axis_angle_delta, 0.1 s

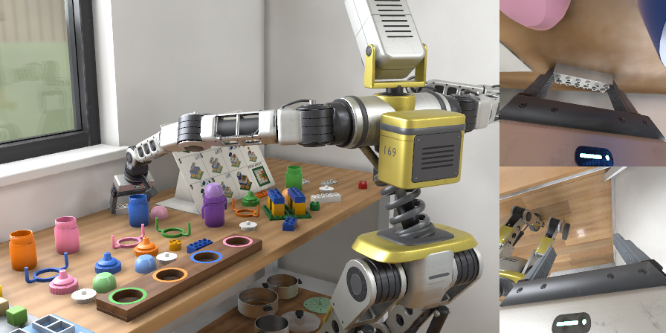R 308 -289 169, 0 0 -100, 51 -86 0, 107. L 598 553 18, 50 8 -86, -16 99 0, 95. Base. Camera -1103 899 545, 89 -40 -23, -41 -91 0

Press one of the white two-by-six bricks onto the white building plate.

left position: 0.0 0.0 0.0; rotation: 0.24 0.63 0.74 0.1; gripper: 8.5
base: 0.0 0.0 0.0
